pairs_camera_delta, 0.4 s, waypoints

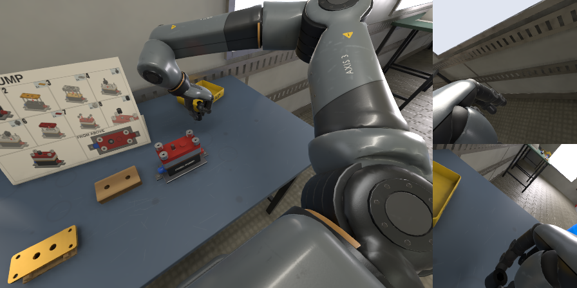R -58 -101 560, -1 67 74, 86 -38 35, 6, tips 16 31 123, 25 62 124, 6 45 63, -14 42 56. L -620 295 103, -1 67 74, 97 17 -14, 96, tips 17 13 122, 29 -106 123, 6 -107 125, -18 -107 121. Base. Camera 1285, 0 -67 -74

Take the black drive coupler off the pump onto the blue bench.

R: position x=+24 y=+2 z=+74 rotation rx=+0.4 ry=+18.9 rz=+20.3 grip=-6 thumb thumb_x=+4 thumb_y=+17 thumb_z=-6 index index_x=-1 index_y=-17 index_z=-7 middle middle_x=+0 middle_y=+0 middle_z=+0 ring ring_x=+0 ring_y=-1 ring_z=+1 | L: position x=+0 y=+0 z=+0 | base forward=+0 left=+0 turn_left=+0.0
